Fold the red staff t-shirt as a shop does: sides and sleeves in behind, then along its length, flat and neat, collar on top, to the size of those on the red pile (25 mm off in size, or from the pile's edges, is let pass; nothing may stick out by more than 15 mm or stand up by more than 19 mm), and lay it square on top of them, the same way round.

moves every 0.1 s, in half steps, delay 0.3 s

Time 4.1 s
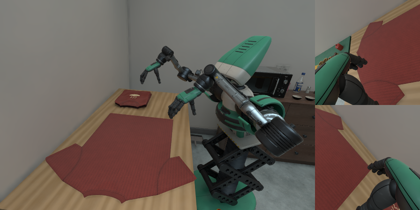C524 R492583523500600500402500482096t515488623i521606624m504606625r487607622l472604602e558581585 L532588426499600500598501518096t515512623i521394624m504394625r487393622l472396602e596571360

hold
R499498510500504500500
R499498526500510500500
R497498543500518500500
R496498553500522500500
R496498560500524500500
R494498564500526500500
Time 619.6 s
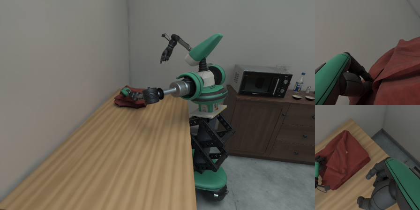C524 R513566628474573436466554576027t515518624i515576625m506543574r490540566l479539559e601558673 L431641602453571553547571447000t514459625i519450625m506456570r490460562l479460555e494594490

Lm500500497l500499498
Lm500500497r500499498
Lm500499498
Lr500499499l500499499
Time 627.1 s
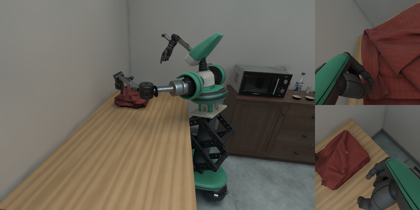C524 R513566628474573436466554576027t515518624i515576625m506543574r490540566l479539559e601559673 L427633595498600508520508402000t514459624i518448626m506456568r490459560l478460555e486591505

Lt501497499i501502499
L498504499t501500499i500499500m500500502r500500502l501500501
L498508499497500500500t500505500i499494501m500500504r500501503l501501503
L497512497t500507500i498492501m500500506r500502504l500501504
L498510499497498500500
L498512499497498500500i499497500r500500502l500500502
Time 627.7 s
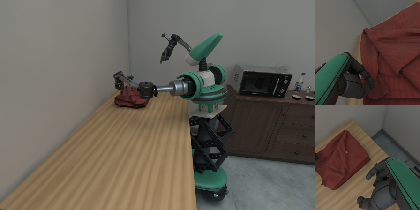C524 R513566628474573436466554576027t515518624i515576625m506543574r490540566l479539559e601559673 L427633595499600507519507402000t514459624i519448626m506456568r490459561l479460555e486591506

L500510500496500499500t501500500i499500499
L498512499r500499501
L500510500496500499500t501499501
L500510500
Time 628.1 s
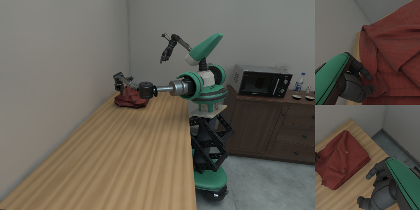C524 R513566628474573436466554576027t515518624i515576625m506543574r490540566l479539559e601559673 L426636595499600505520505402003t514466624i517440627m506456574r490461565l478461559e485591507

L500510500497500500500
L500512497497500500500t500499500i500501500
L500512497
L501512498497500500500
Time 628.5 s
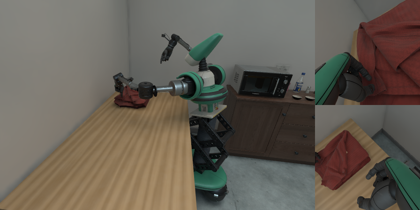C524 R513566628474573436466554576027t515518624i515576625m506543574r490540566l479539559e601559673 L426638594500600502520502402001t515465624i516442626m506456574r490460566l479461560e485592508

L500510500
L500508500
L500508500
L500508500
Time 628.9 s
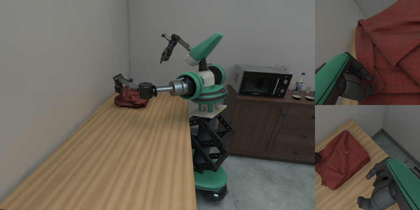C524 R513566628474573436466554576027t515518624i515576625m506543574r490540566l479539559e601559673 L426641594500600500520500402000t515464624i516442626m506456574r490460566l479461560e485592508

L500506500
L500506500
L502506501
L500508500
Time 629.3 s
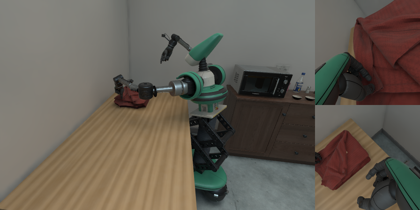C524 R513566628474573436466554576027t515518624i515576625m506543574r490540566l479539559e601559673 L426642594500600500520500402000t515464624i516442626m506456574r490460566l479461560e485593509

L501508498t501499500
L500498500
L500498500
Lt501499500
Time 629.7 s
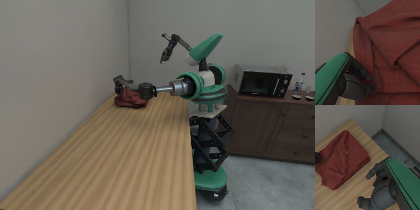C524 R513566628474573436465554576027t515518624i515576625m506543574r490540566l479539559e601559673 L426643594499600500520500402000t514465624i516443625m506456574r490460566l479461560e485593509

hold
hold
hold
hold
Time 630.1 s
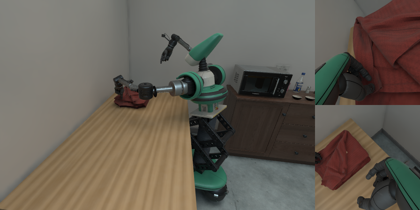C524 R513566628474573436466554576027t515518624i515576625m506543574r490540566l479539559e601559673 L426643594499600500520500402000t515464624i516443626m506456574r490460566l479461560e485593509

hold
L503502500
L504502498i499500500
L508502497
L511502496
L511500496
L511500496
L511500496i500501500
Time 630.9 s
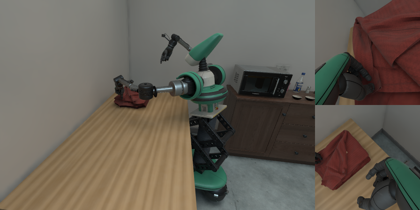C524 R513566628474573436466554576027t515518624i515576625m506543574r490540566l479539559e601559673 L427643594499600500520500402000t515463624i516442626m506456574r490460566l479461560e485593508

L512502495t501501501
L512502495
L511500496t501502500
Lt501502500i500501499
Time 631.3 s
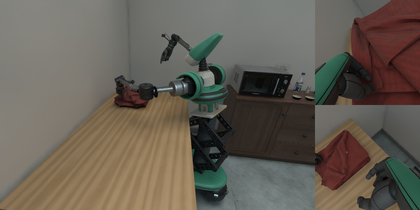C524 R513566628474573436466554576027t515518624i515576625m506543574r490540566l479539559e601559673 L429643593499600500520500402000t515463624i516442626m506456574r490460566l479461560e486593506

hold
Lt501502500
hold
L501500498
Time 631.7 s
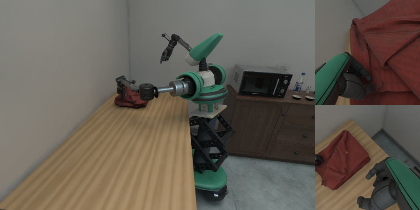C524 R513566628474573436466554576027t515518624i515576625m506543574r490540566l479539559e601559673 L431643593499600500520500402000t515463624i516443625m506456574r490460566l479461560e486593504

L504500498t500501500
L505498497t500496499i501504499m500500499l500500499
L507498498t500491497i501508497m500500497r500500497l500500497
L510498498t501490497i502509497l501500497
L511498496m500500497
L511498496i501505498m500500497r500500497l501499497
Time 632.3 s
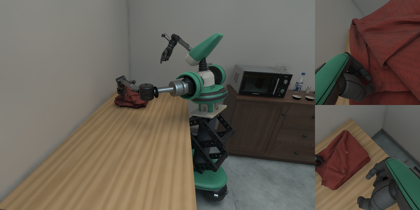C524 R513566628474573436466554576027t515518624i515576625m506543574r490540566l479539559e601559673 L431643592499600500520500402000t515463624i516444625m506456574r490460566l479461559e487593503

L511498496m500500497
L511498496m500500497r500500497
L511500496t500496499i500504499m500500497r499500497l500500498
L510500498i500503499m500500497l500500498
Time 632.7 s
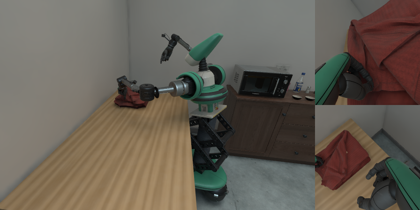C524 R513566628474573436466554576027t515518624i515576625m506543574r490540566l479539559e601559673 L434643592499600500520500402000t515458623i517447624m506456571r491460562l479461556e487593502

Lm500500497r500499497l500500498
L503498500t501497499i501502499m500500497r500499498l500499498
Lt500499500i500501500r500498499l500499499
Lt501500500i500500501m500500501r499499501l500499501
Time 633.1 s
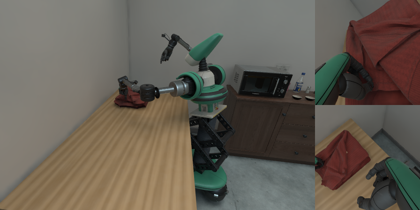C524 R513566628474573436466554576027t515518624i515576625m506543574r490540566l479539559e601559673 L436643591499600500520500402000t515459623i517447624m506456567r490460559l479460553e488593500

Lt500501500l500500501
L500492500t500502500i499499500r500500503l500500502
L500486500t500504501i499496500m500499504r500501504l500500503
L498478499t500506501i499494500m500500504l500501503
L498476499500500497500i499494501r500502504
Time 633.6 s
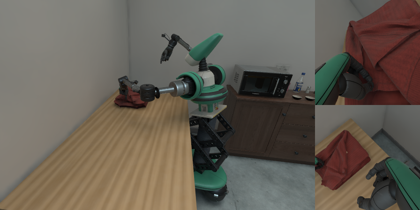C524 R513566628474573436466554576027t515518624i515576625m506543574r490540566l479539559e601559673 L436643591499600500520500402000t515459623i517446625m507456566r490458558l478459553e488593500

L498474499t500504501m500500502r500501503l500500502
L499474502500502500500t500503500i500497500m500500502r500501503l500500502
L498470506500504500500i500498500m500500502r500500502
L494468510500506500500t500502500m500500502l500500502
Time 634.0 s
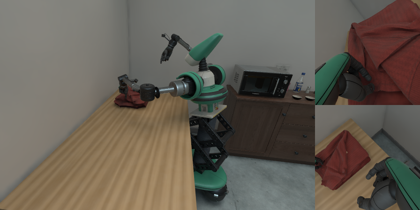C524 R513566628474573436466554576027t515518624i515576625m506543574r490540566l479539559e601559673 L436639591500600500520500402001t515465624i516442625m507456570r490460562l478460556e488592500

L492468515500506500500m500500502r500499501l501500501
L491470516500508500500i499499500
L491474519500508500500m500501501l501501501
L491478519500508500500i500499500m500501501
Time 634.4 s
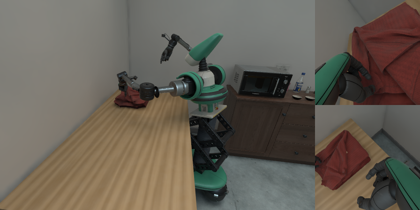C524 R513566628474573436466554576027t515518624i515576625m506543574r490540566l479539559e601559673 L435633592501600500518500402005t515468624i516439625m507456572r490461565l478460558e487591502

L492482522500506500500
L489486522500506500500
L489488525500506500500
L489490525e492490533
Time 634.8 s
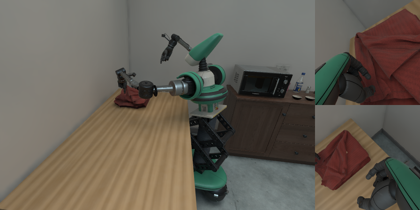C524 R513566628474573436466554576027t515518624i515576625m506543574r490540566l479539559e601559673 L433628596501600500512500401006t515468624i515438625m507456574r490460566l479461559e485590507

L492490525502504501500
L492492522500504503500
L492496522499504502500
L491498519
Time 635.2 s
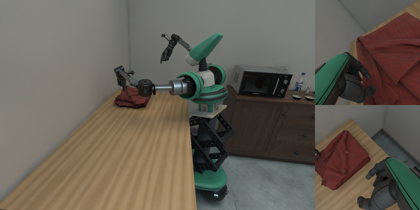C524 R513566628474573436466554576027t515518624i515576625m506543574r490540566l479539559e601559673 L431626601501600500509500400006t515469624i516438625m507457574r490460566l479461559e483589514

L495500512500502500500
hold
hold
hold
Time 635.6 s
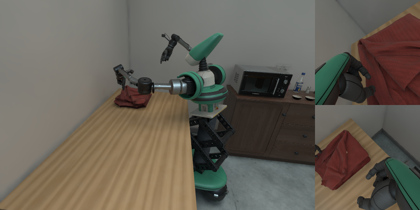C524 R513566628474573436466554576027t515518624i515576625m506543574r490540566l479539559e601559673 L429625605501600499506499400006t515469624i516438625m507457574r490460566l479461559e482588520

L498498506500500503500t500501500i499499500
L494498513502500504500t500503500i499497500
L493500518502500507500
L491500519503500508500
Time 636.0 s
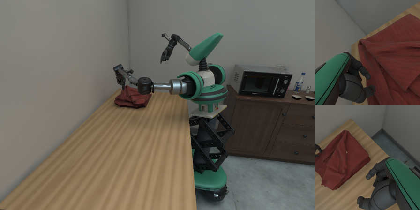C524 R513566628474573436466554576027t515518624i515576625m506543574r490540566l479539559e601559673 L429625606501600500506500400006t515469624i516438625m507457574r490460566l479461559e482588521

L492500522502502510500t500502500i500497500
L490502523502502510500t500502500
L489504525502502513500t500504500i500496500
L488504526502500513500t501503500i500498500
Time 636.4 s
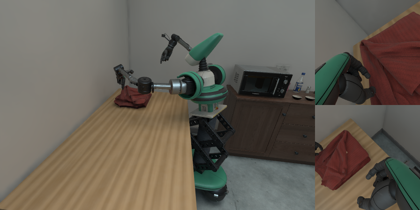C524 R513566628474573436466554576027t515518624i515576625m506543574r490540566l479539559e601559673 L427625609496600501505501400010t515471624i515435625m507457574r490460566l479461559e482588523

L488504526502502513500t501504500i500496500
L488504526504502511500i500498500
L488506526504502511500t500504500i500495500
L489506528502500510500t500502500i500498500
